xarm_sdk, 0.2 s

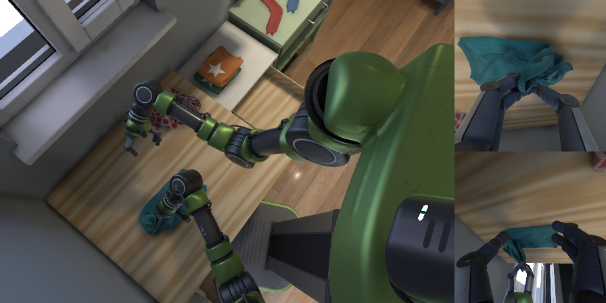R 562 -242 932, -9 31 -95, -64 -75 -18, 70, tips 0 -44 146, 12 43 146, -12 43 147. L 431 -46 885, 17 5 -98, 49 86 12, 0, tips 0 3 141, 12 -8 145, -12 -2 143. Base. Camera 235 5 1918, 3 -28 -96, -98 -20 3
right.set_servo_cartesian([562.5, -242.4, 932.1, -169.0, 15.0, -37.4])
right.set_gripper_position(468)
right.move_thumb(0.0, -44.0, 145.8)
right.move_index(11.5, 42.6, 146.5)
right.move_middle(-11.5, 42.6, 146.6)
left.set_servo_cartesian([430.8, -46.4, 885.4, 172.8, 7.0, 149.2])
left.set_gripper_position(0)
left.move_thumb(0.0, 2.9, 140.8)
left.move_index(11.5, -7.8, 144.8)
left.move_middle(-11.5, -2.2, 142.7)
base.move(0.0, 0.0, 0.0)

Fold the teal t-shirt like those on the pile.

right.set_servo_cartesian([559.7, -249.4, 932.6, -169.2, 15.1, -37.7])
right.set_gripper_position(471)
right.move_thumb(0.0, -43.6, 145.7)
right.move_index(11.5, 42.8, 146.3)
right.move_middle(-11.5, 42.5, 146.6)
left.set_servo_cartesian([426.9, -52.8, 884.2, 172.8, 7.1, 149.2])
left.move_thumb(0.0, -11.7, 132.6)
left.move_index(11.5, 9.3, 136.7)
left.move_middle(-11.5, 7.7, 137.6)
